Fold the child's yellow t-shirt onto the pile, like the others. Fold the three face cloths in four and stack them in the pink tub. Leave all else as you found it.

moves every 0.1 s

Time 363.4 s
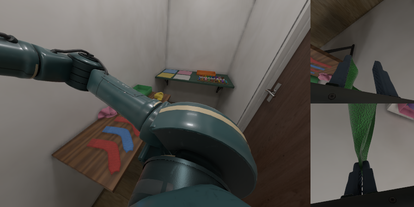C534 R385527262423564502511516402004e458520323 L386593210488582556402500480041e428548113 E435533

E644547
E646548
E636544
E613537
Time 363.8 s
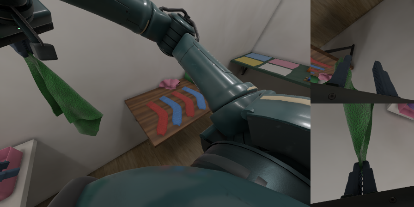C545 R425522323438564545453516413004e520516332 L397589279522582553408500539041e376543176 E470545

E581526
hold
hold
hold
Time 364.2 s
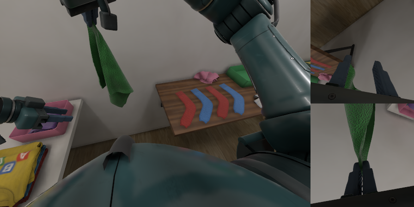C551 R453520341453564560431516429004e547514323 L414587306536582545422500563041e366542212 E485550

hold
hold
hold
hold
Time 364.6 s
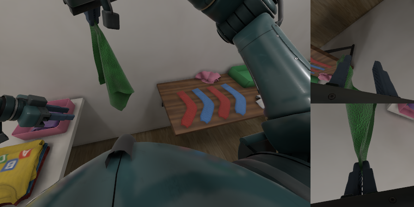C551 R454520341453564561431516430004e548514323 L415587307536582545422500563041e366542213 E486550

hold
hold
hold
hold
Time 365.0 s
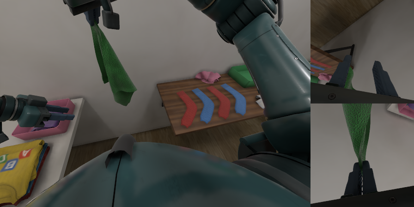C551 R454520341453564561431516430004e548514323 L415587307536582545423500563041e366542213 E486550

hold
hold
hold
hold
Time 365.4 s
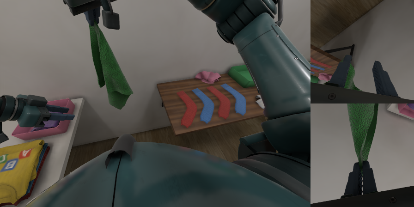C551 R454520341453564561431516430004e548514323 L415587307536582545423500563041e366542213 E486550

hold
hold
hold
hold
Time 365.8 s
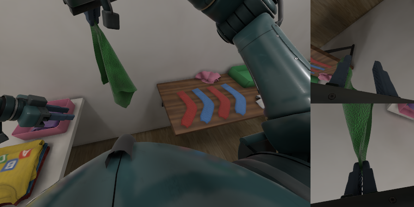C551 R454520341453564561431516430004e548514323 L415587307536582545423500563041e366542213 E486550

hold
hold
hold
hold
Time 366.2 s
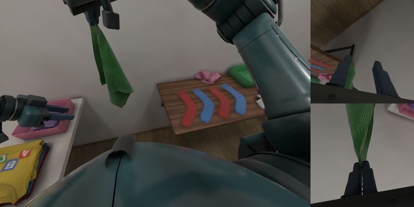C551 R454520341453564561431516430004e548514323 L415587307536582545423500563041e366542213 E486550

hold
hold
hold
hold
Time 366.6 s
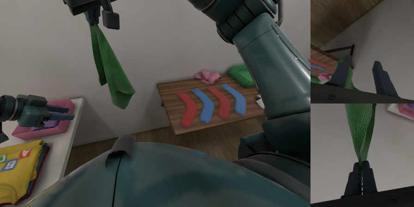C551 R454520341453564561431516430004e548514323 L415587307536582545423500563041e366542213 E486550

hold
hold
hold
hold
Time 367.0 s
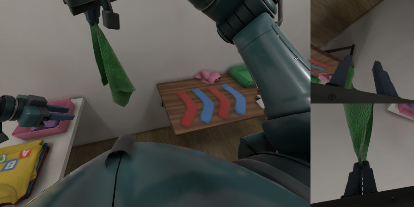C551 R454520341453564561431516430004e548514323 L415587307536582545423500563041e366542213 E486550

hold
hold
hold
hold
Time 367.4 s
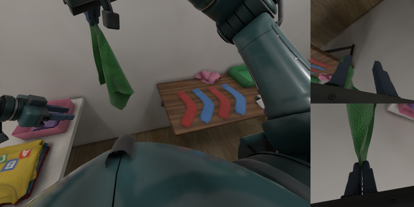C551 R454520341453564561431516430004e548514323 L415587307536582545423500563041e366542213 E486550

hold
hold
hold
hold
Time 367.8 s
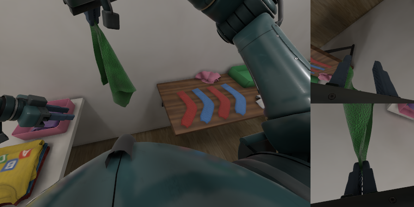C551 R454520341453564561431516430004e548514323 L415587307536582545423500563041e366542213 E486550

hold
hold
hold
hold
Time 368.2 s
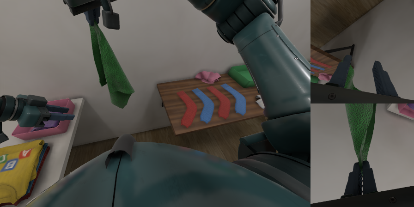C551 R454520341453564561431516430004e548514323 L415587307536582545423500563041e366542213 E486550

hold
hold
hold
hold
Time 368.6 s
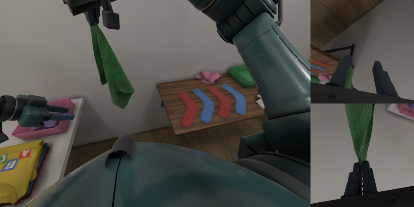C551 R454520341453564561431516430004e548514323 L415587307536582545423500563041e366542213 E486550

hold
hold
hold
hold
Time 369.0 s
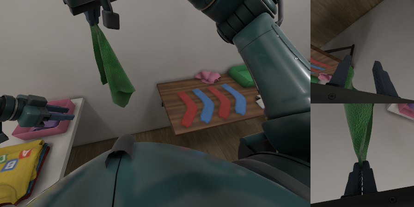C551 R454520341453564561431516430004e548514323 L415587307536582545423500563041e366542213 E486550

hold
hold
hold
hold
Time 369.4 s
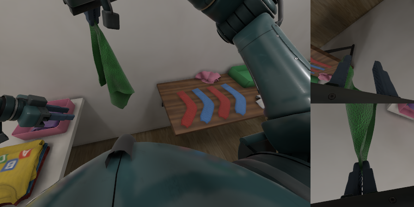C551 R454520341453564561431516430004e548514323 L415587307536582545423500563041e366542213 E486550

hold
hold
hold
hold
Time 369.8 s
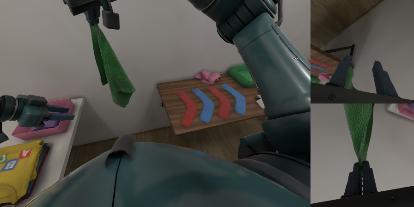C551 R454520341453564561431516430004e548514323 L415587307536582545423500563041e366542213 E486550

hold
hold
hold
hold
